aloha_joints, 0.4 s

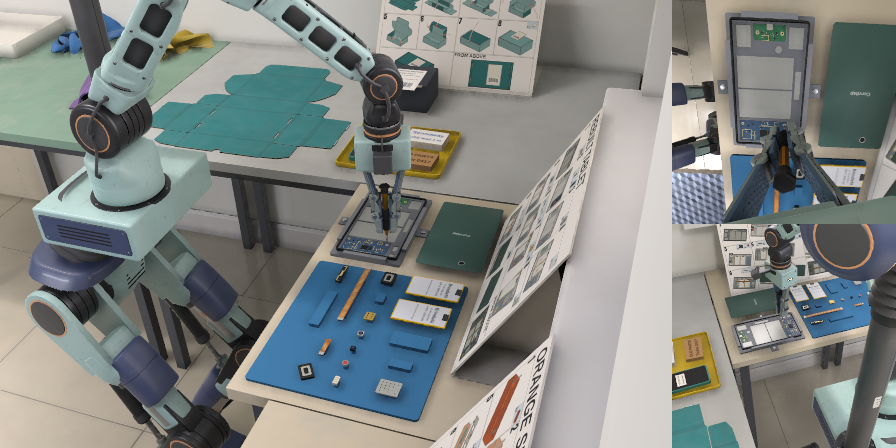R joints 3 32 23 106 -17 46 -79, 488 124 844, 0 -1 -100, 95 31 0, 11. Torso joints 283. Base. Camera 889 -959 1642, -35 75 -57, 93 37 -8
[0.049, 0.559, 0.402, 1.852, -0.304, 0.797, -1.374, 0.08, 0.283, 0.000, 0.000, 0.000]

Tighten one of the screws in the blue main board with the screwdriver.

[-0.120, 0.551, 0.184, 1.835, -0.147, 0.784, -0.604, 0.04, 0.282, 0.000, 0.000, 0.000]
